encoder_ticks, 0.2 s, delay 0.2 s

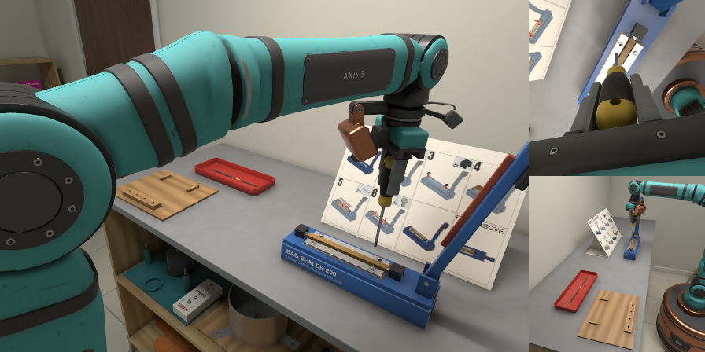R joints 31 0 89 0 91 -147, 572 -308 244, 1 0 -100, -90 -44 0, 33. Base. Camera -42 -281 518, 85 32 -42, 36 -93 2
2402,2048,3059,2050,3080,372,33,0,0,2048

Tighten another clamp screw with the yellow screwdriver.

2415,2053,3053,2046,3083,176,23,0,0,2048
